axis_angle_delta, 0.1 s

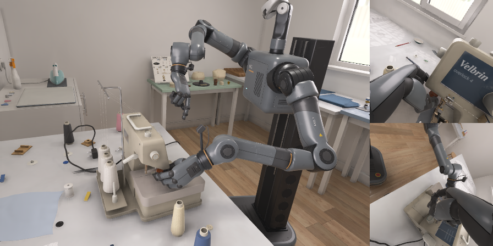R 516 144 1000, 41 -11 -91, -42 86 -30, 0, tips 35 77 95, 30 110 121, 6 40 65, -13 38 60. L 572 403 862, 65 -56 -51, -55 -81 19, 6, tips 16 -30 123, 25 -61 125, 6 -43 70, -13 -40 63. Base. Camera 605 1051 1312, -14 -91 -38, -99 12 6

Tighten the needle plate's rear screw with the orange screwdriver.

right position: 0.0 0.0 0.0; thumb: 0.0 0.0 0.0; index: 0.0 -0.1 0.0; middle: 0.0 0.0 0.0; ring: 0.0 0.0 0.0
left position: 0.1 0.1 -0.2; rotation: 0.00 0.00 -1.00 6.7; gripper: 0.0; thumb: 0.2 -1.2 -0.3; index: -0.1 1.3 -0.4; middle: 0.0 0.0 -0.3; ring: 0.0 0.0 -0.3
base: 0.0 0.0 0.0
